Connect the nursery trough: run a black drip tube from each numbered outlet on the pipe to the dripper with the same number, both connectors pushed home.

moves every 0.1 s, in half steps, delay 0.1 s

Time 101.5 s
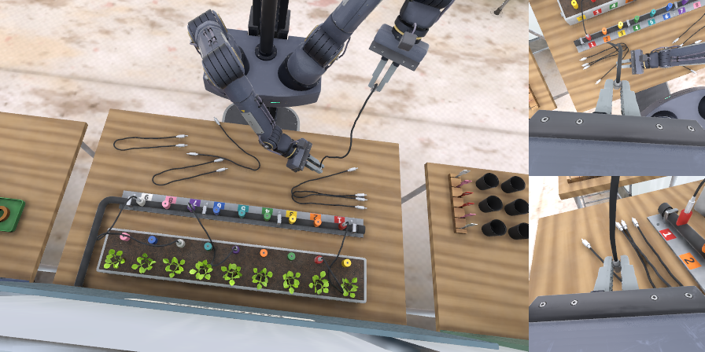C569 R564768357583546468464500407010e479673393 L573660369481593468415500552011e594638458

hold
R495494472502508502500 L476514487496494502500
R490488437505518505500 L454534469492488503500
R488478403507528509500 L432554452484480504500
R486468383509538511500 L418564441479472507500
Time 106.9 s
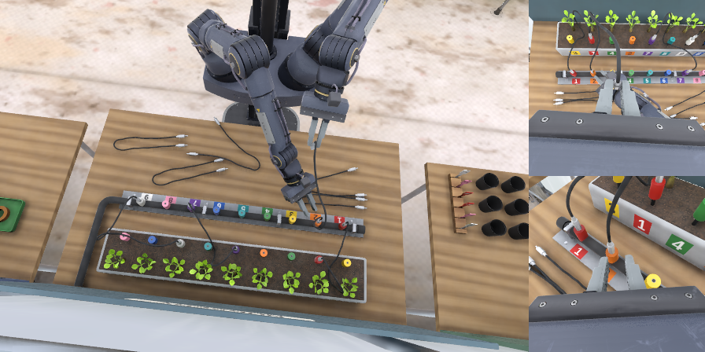C569 R549764318544562436419498442023e496672401 L539688343487579440402499520011e586635446

R394480577509496541500 L474510453500502500500
R390486576512494551500 L461526426500506498500
R392492575515494555500 L454538415500508498500
R390496574519492558500e477458543 L451550413500508500500
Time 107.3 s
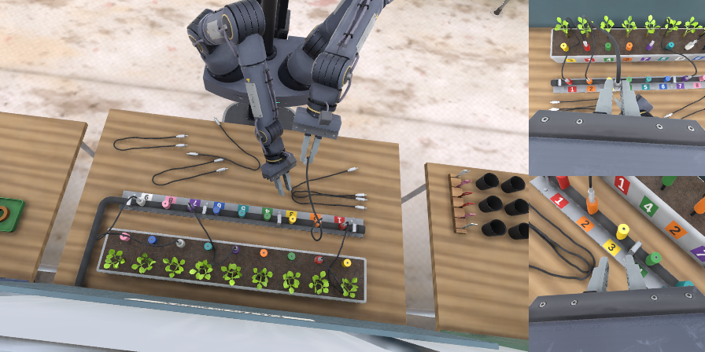C569 R526760335525577441425477438023e492655413 L533692330486579441403500523011e579635436

R388498574523488560500 L453558413500510500500
R385502570525488559500 L456564417500510500500
R386506572529486561503 L456570419500508500500
R388510572535486560500 L457576423498508500500
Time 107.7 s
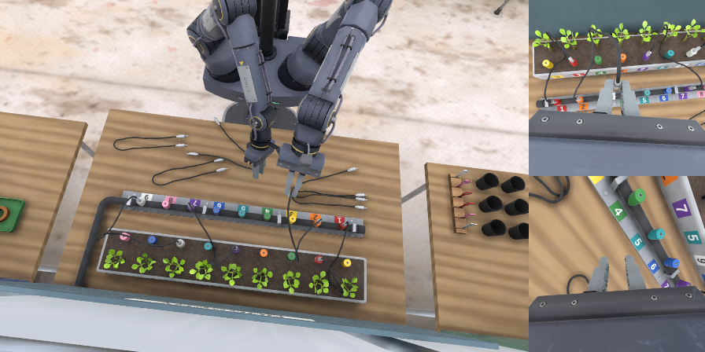C569 R502760350493590456444460427023e487648421 L524705311482580443404500529011e568640417

R391512567539486556500 L461578426498510500500
R391516565543484555500 L463584430498510500500
R395520565547484553500 L464588434500508500500
R397524563550486550500 L466592438500508500500
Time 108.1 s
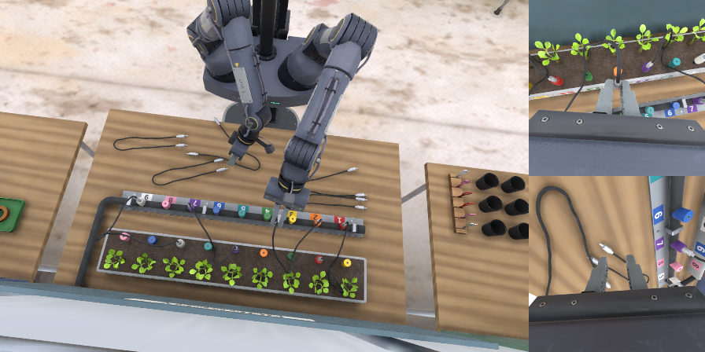C569 R479763364460589479470466411026e484647420 L516723295479580444406500535011e560651398

R402528558552488546500 L473596443500506500500
R417532548547492539500 L481588458498504500500
R436532540540494531500 L485574472498504500500
R457532527524496519500 L492554483
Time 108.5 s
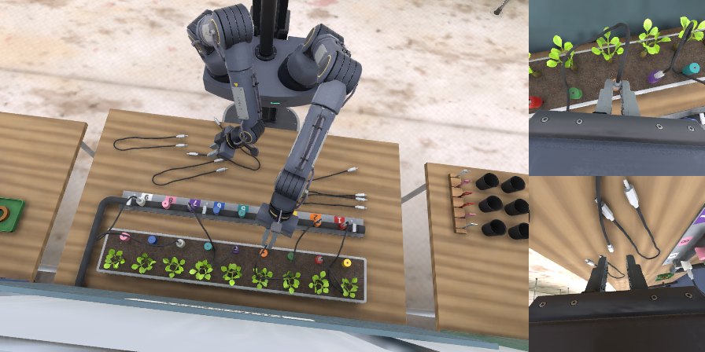C569 R460770375434575505484493402026e486656410 L510743284477580445408500539011e554667384

R476530515511498507500 L497536490
R489518507 L500516498
L500506502
hold
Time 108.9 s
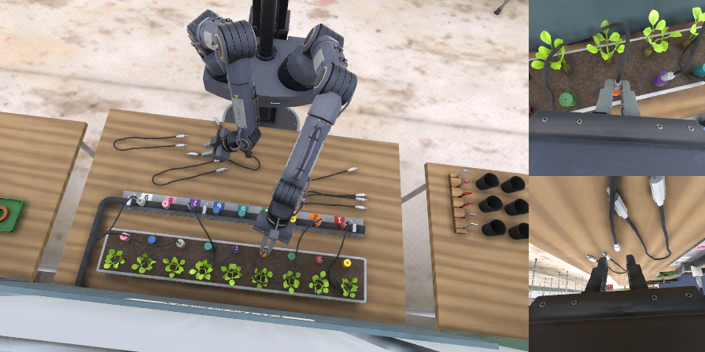C569 R455775378430571510486500401026e488663404 L510750281477580445408500540011e553673380

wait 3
R502500502 L500496502
hold
hold
L500498502
hold
L500500502
L498508504
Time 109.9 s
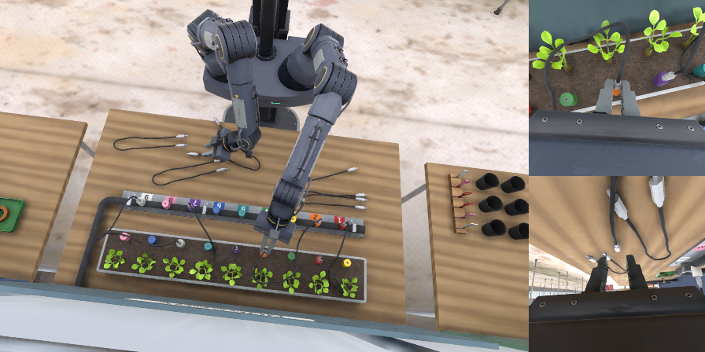C569 R455775378430571510486500401026e488663404 L510750281477580445408501540011e553673380

L497516504
L496518502
L498516502
L500518504
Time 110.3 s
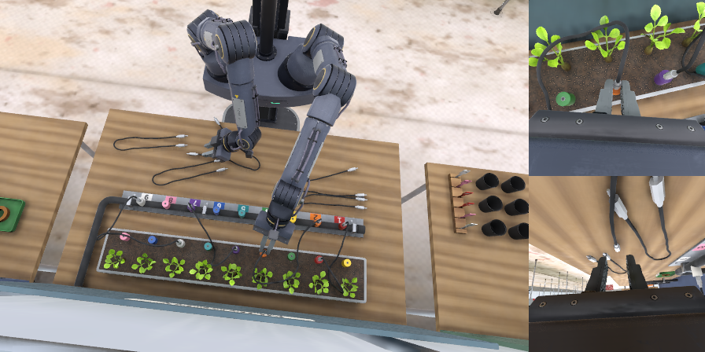C569 R455775378430571510486500401026e488663404 L510753282477580445408500540011e553674380

L501518506502500500500
L501520506
hold
hold
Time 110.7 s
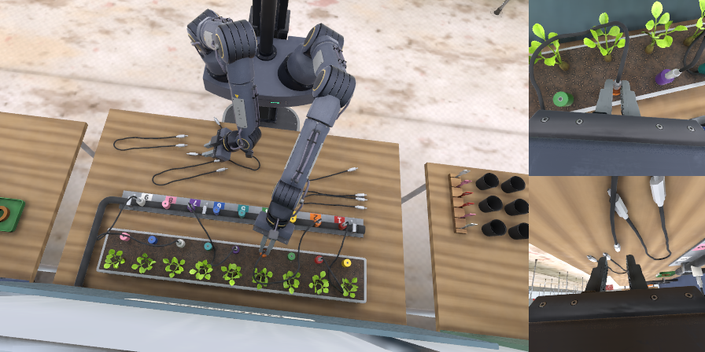C569 R455775378430571510486500401026e488663404 L510755282476579444408500540011e553675379

hold
L503526508506500497500
L503538510508500497500
L504552514510500497500
L504564516513500494500
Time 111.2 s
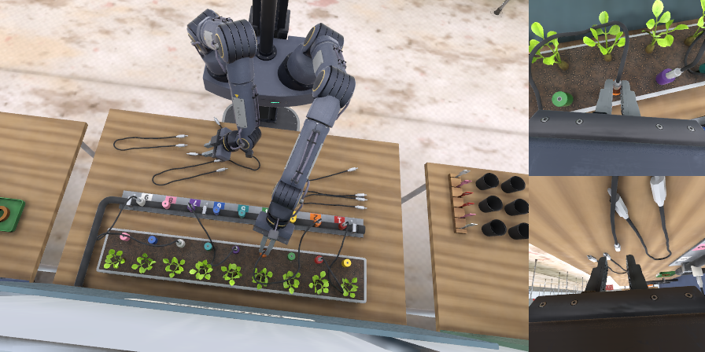C569 R455775378430571510486500401026e488663404 L510755282476579444408500539011e553675379

R500500498 L504564516
L504550514
L501530510508502497500
L501512506506502497500
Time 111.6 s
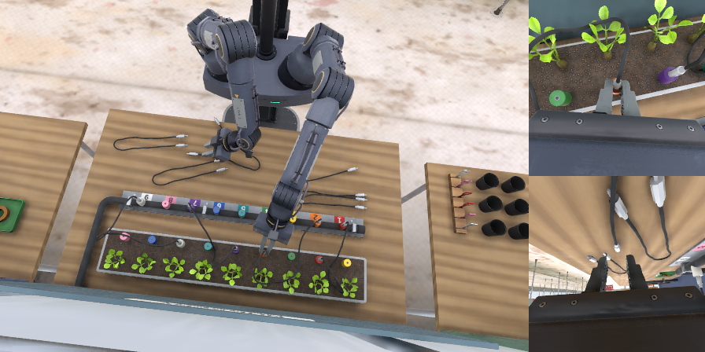C569 R455775378430571510486500401026e488663403 L510757282476579444408500539011e552676378

L500508504506500497500
hold
hold
hold
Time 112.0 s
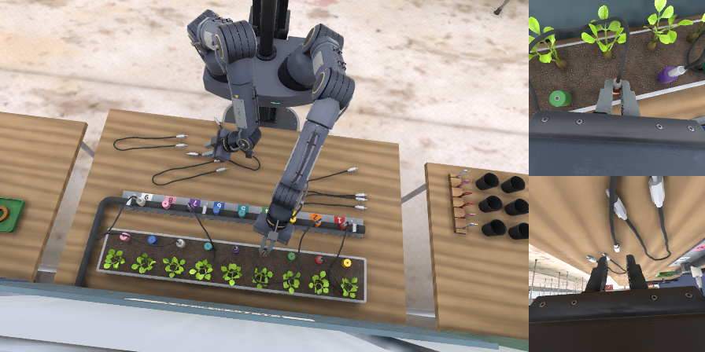C569 R455775377430571510486500401026e488663404 L510757282476580445408500540011e553676379

R480508504 L500502504500500500500
R461520507500498500500 L500498502500500500513
R449530510500496500500 L500496502
R449536510500494500500
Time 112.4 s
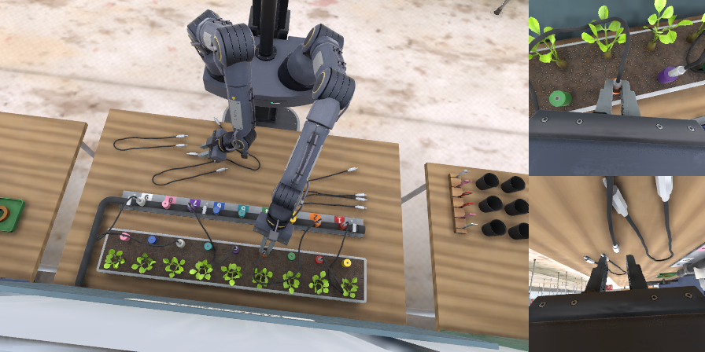C569 R450778378430571510487500401026e487664403 L510757282476580445408500540011e553676379

R457534509
R472530505498498500500
R484522504
R492514503
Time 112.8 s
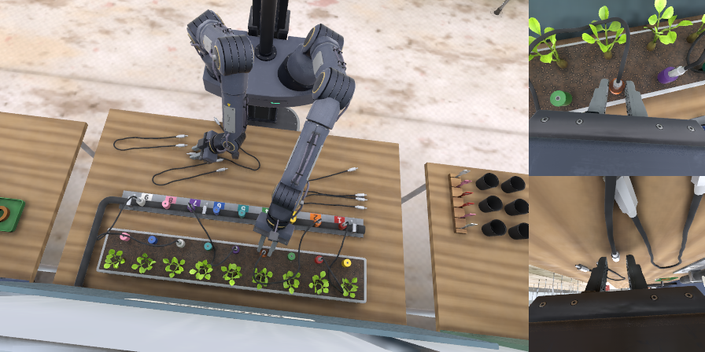C569 R442785379429570508489500401026e486669399 L510757282476580445408500540024e553676379

R496508502
hold
hold
R500498502500500500474
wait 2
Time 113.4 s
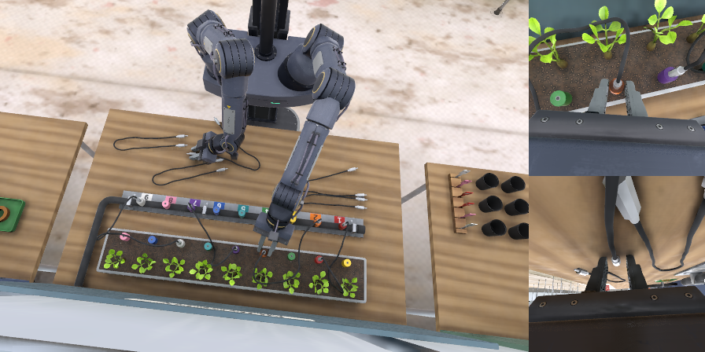C569 R441787379429570508489500401026e487670397 L510757282476580445408500540024e553676379

hold
hold
hold
hold
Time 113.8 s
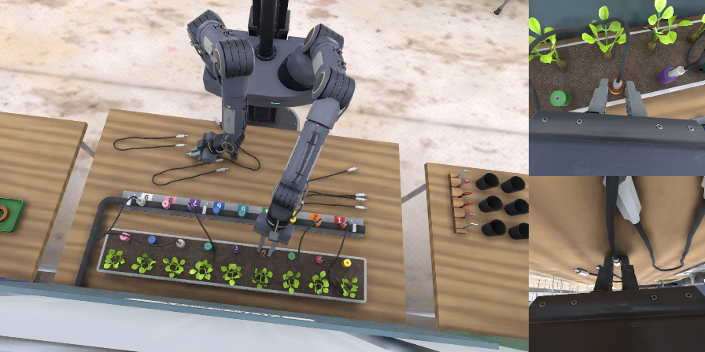C569 R441787379429570508489500401010e487670397 L510757282476580445408500540024e553676379

hold
R502470502498500498500 L506484517
R502434502496502497500 L512466533
R507400505486504488500e462406567 L520450552
R513382505477508479500e439386596 L526448565
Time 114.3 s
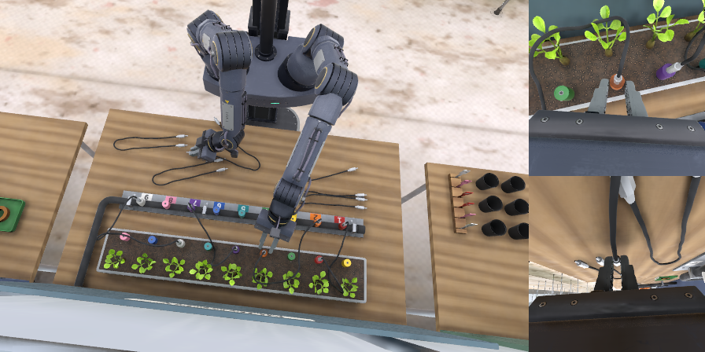C569 R442780379430572507489498401010e484664401 L511753285476580445408500540024e554671381

R521374506470512471500 L529448573500502500500
R525374505468514468500 L528454579500506500500
R531380506467518462500 L526462582502512502500
R537382506467520456500 L526470582502518504500
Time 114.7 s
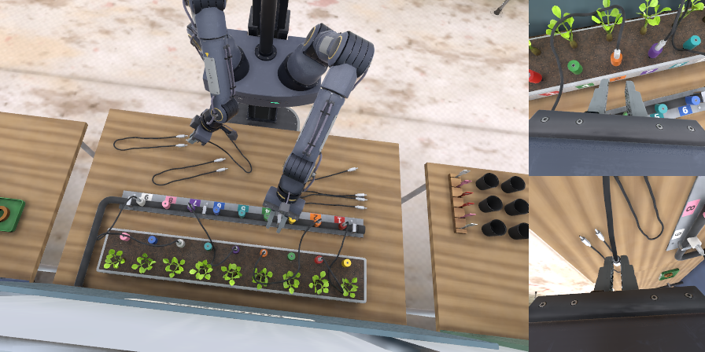C569 R446754380447584495479481404010e467640427 L517743300475580445409500541024e561656393

R543382507466524452500 L524478586502526504500
R547380508468528447500 L521482590500532504505
R551382508469530445500 L517488593498536504500
R551388508476532447500 L511494591499538506510
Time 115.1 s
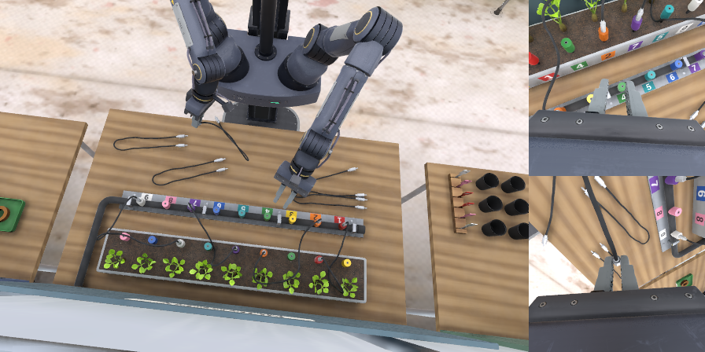C569 R455728381477595479454471416010e441633456 L522738319464579451418497557024e578649404

R555384508481536446500 L507498592499540508500
R557380509486538449500 L503500594497542510516
R556382510494540463500 L499502593495544511500
R553382508501540476500 L495504591493546513504
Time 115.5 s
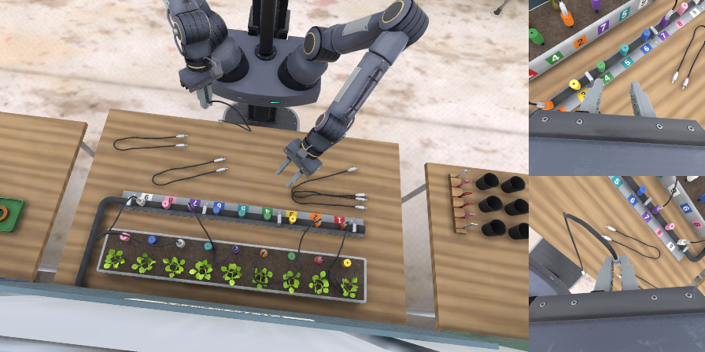C569 R467703383508594466424483437010e426639472 L524737338447576463438495578040e596651412

R551376506504540481500 L489506592492546515500
R543380505504536485500 L484504586490544517500
R531388506503526490500 L481502579490540517500
R519408504502516496500 L483500560490532513500
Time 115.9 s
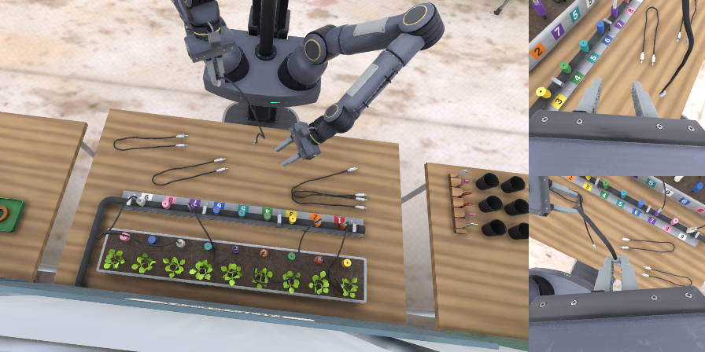C569 R477676384512593465408497461010e428637469 L521738358430568479468496595044e612659417

R508432501 L485498544493522509500
R502452502500502500500 L489498529497512506500
R498478502 L494498517498506504500
R498494502
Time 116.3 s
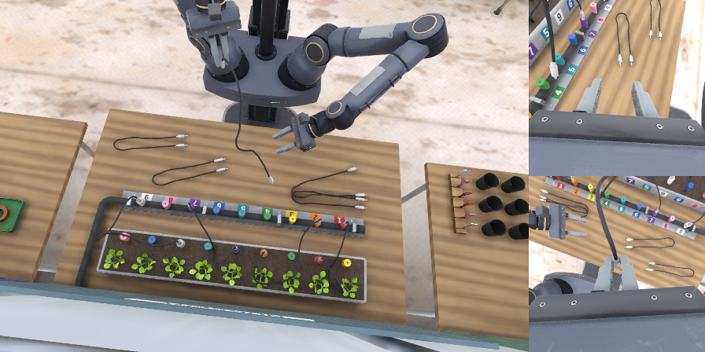C569 R480661385512593465405500468010e432636466 L519738368422562488484500599044e619667417

L500500502500500500500
L500500500
hold
hold
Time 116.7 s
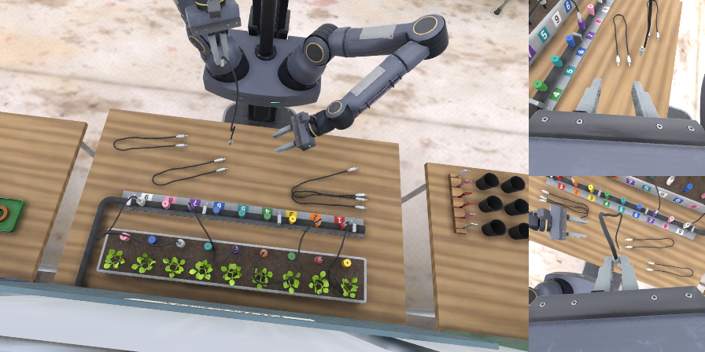C569 R480660385512593465405500468010e432636465 L518738368422561488485500599044e620667417

hold
R498500504 L498500502
hold
hold
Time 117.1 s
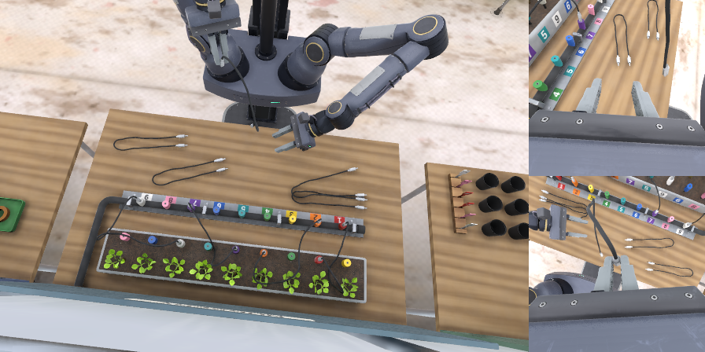C569 R480660385512593465405500468010e432636466 L518738368422561488485500599044e620667417

R498498502
hold
hold
hold
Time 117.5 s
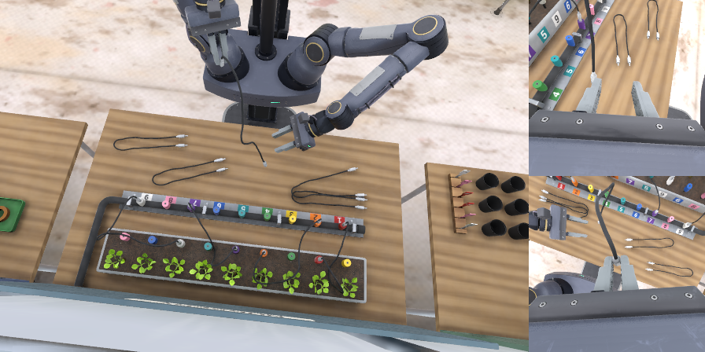C569 R480660385512593465405500468010e432636466 L518739368422561488485500599044e620667417

hold
hold
hold
hold
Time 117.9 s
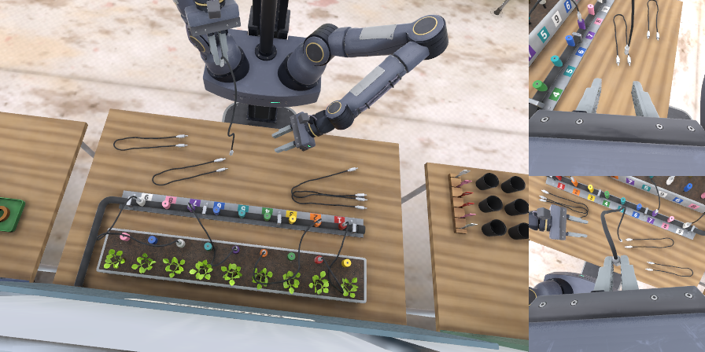C569 R480660385512593465405500468010e432636466 L518739368422561488485500599044e620667417

hold
hold
hold
hold
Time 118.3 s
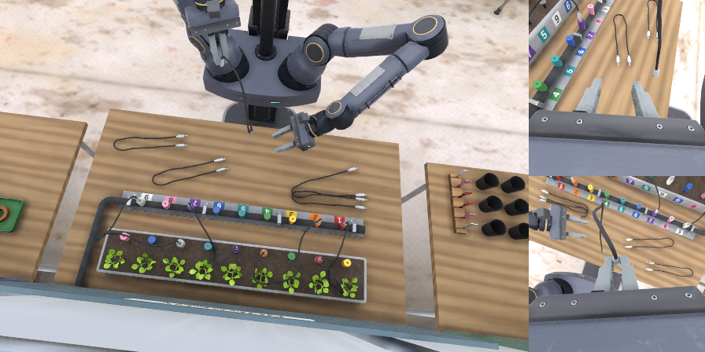C569 R480660385512593465405500468010e432636466 L518739368422561488485500599044e620667417

hold
hold
hold
hold
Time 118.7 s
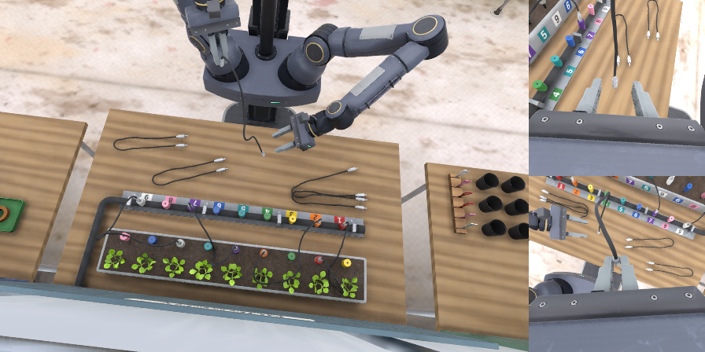C569 R480660385512593465405500468010e432636466 L518739368422561488485500599044e620667417

hold
hold
hold
hold
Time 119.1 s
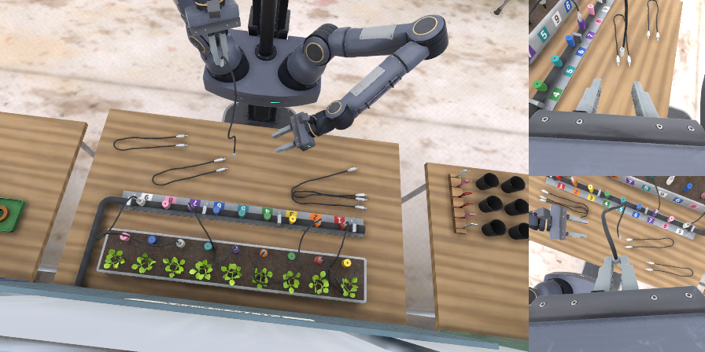C569 R480660385512593465405500468010e432636466 L518739368422561488485500599044e620667417

hold
hold
hold
hold
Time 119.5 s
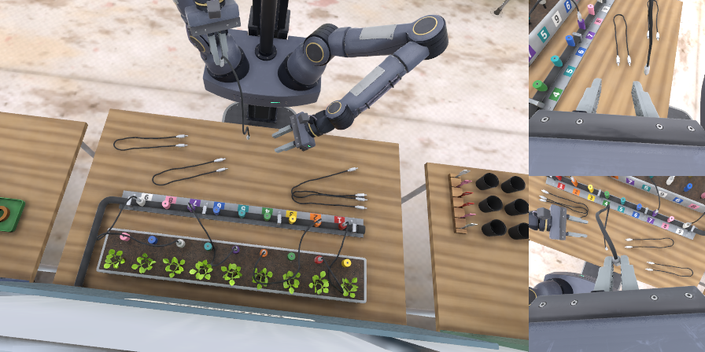C569 R480660385512593465405500468010e432636466 L518739368422561488485500599044e620667417

hold
hold
hold
hold
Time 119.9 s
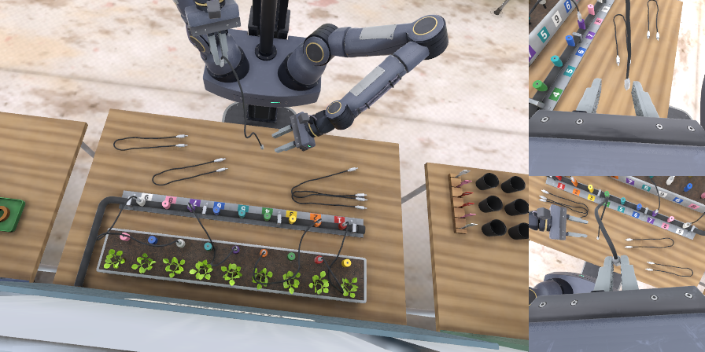C569 R480660385512593465405500468010e432636466 L518739368422561488485500599044e620667417

hold
hold
hold
hold
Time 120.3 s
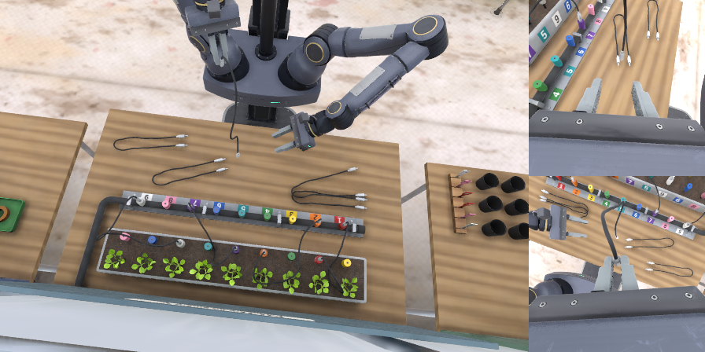C569 R480660385512593465405500468010e432636466 L518739368422561488485500599044e620667417

hold
hold
hold
hold
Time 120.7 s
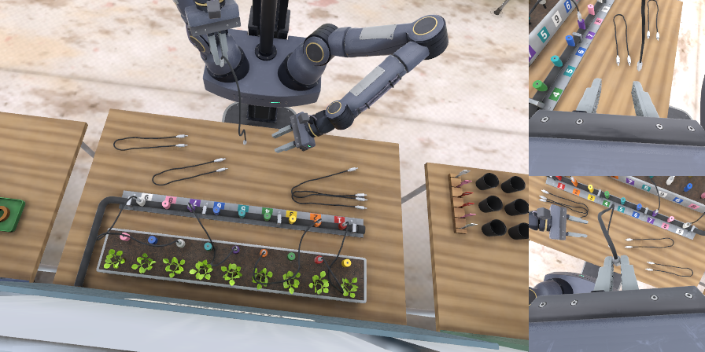C569 R480660385512593465405500468010e432636466 L518739368422561488485500599044e620667417

hold
hold
hold
hold
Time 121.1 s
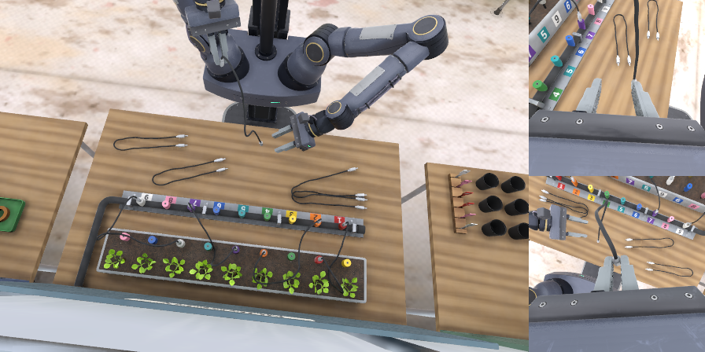C569 R480660385512593465405500468010e432636466 L518739368422561488485500599044e620667417

hold
hold
hold
hold
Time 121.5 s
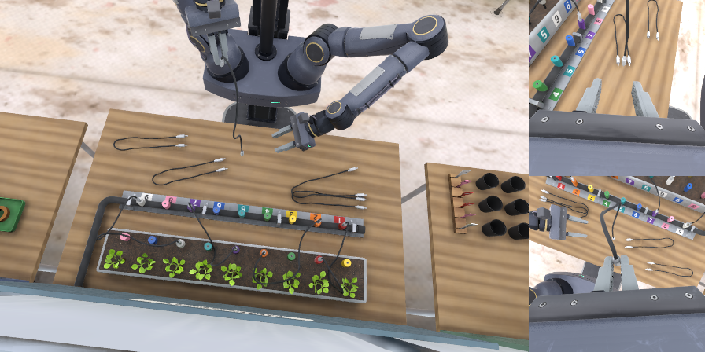C569 R480660385512593465405500468010e432636466 L518739368422561488485500599044e620667417

hold
hold
hold
hold
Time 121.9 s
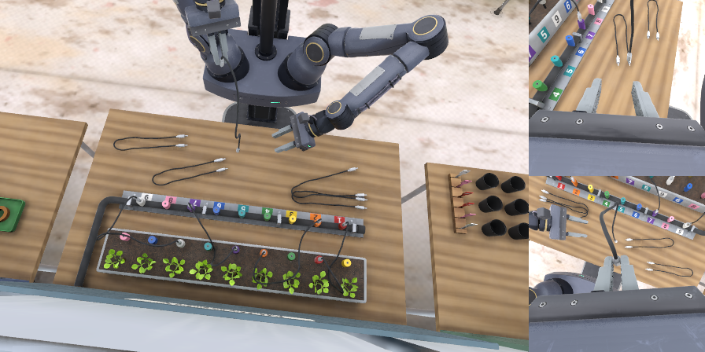C569 R480660385512593465405500468010e432636466 L518739368422561488485500599044e620667417

hold
hold
hold
hold
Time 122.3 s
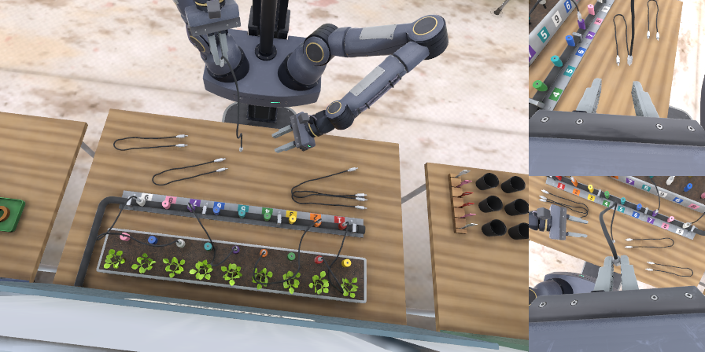C569 R480660385512593465405500468010e432636466 L518739368422561488485500599044e620667417

hold
hold
hold
hold
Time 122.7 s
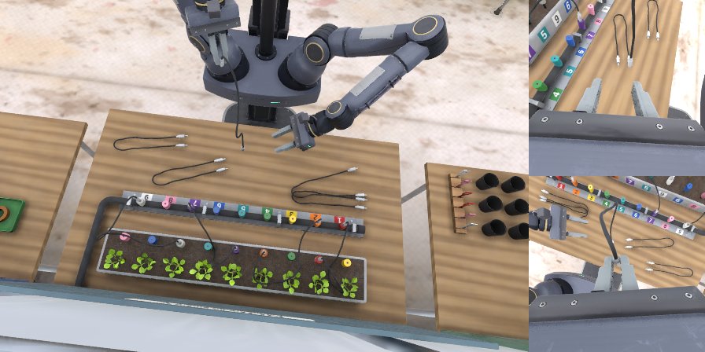C569 R480660385512593465405500468010e432636466 L518739368422561488485500599044e620667417

hold
hold
hold
hold
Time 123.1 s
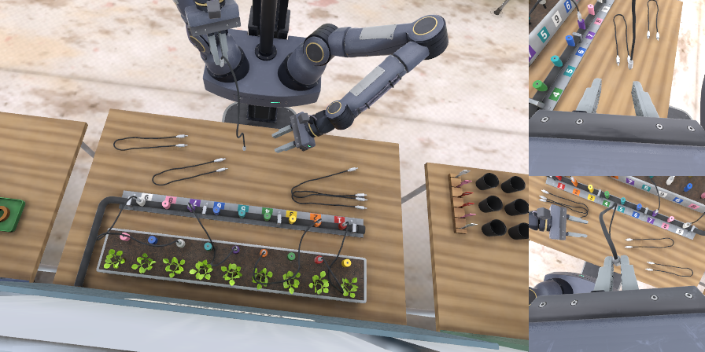C569 R480660385512593465405500468010e432636466 L518739368422561488485500599044e620667417

hold
hold
hold
hold
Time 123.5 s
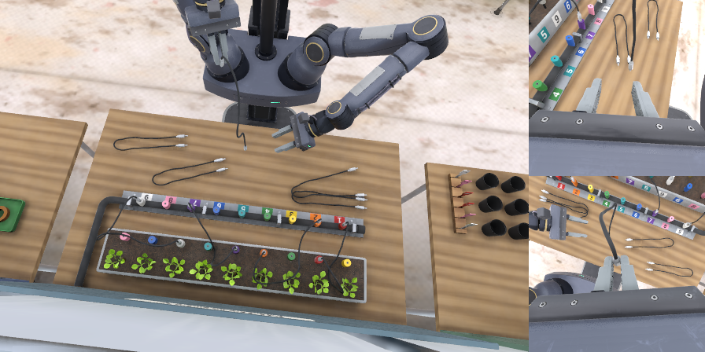C569 R480660385512593465405500468010e432636466 L518739368422561488485500599044e620667417

hold
hold
hold
hold
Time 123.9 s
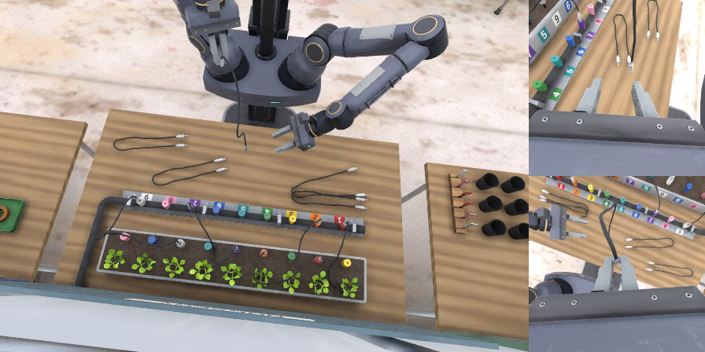C569 R480660385512593465405500468010e432636466 L518739368422561488485500599044e620667417

hold
hold
hold
hold
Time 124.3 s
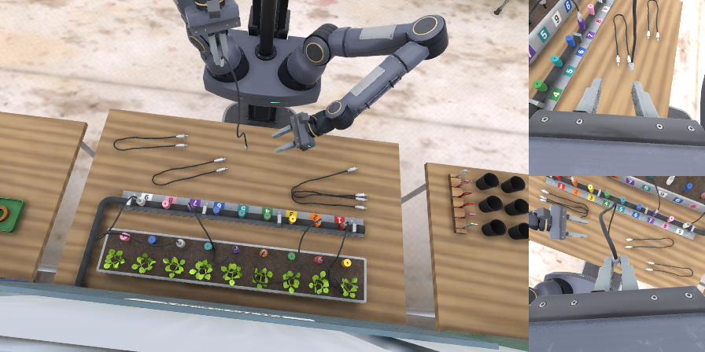C569 R480660385512593465405500468010e432636466 L518739368422561488485500599044e620667417

hold
hold
hold
L491518511500498498500
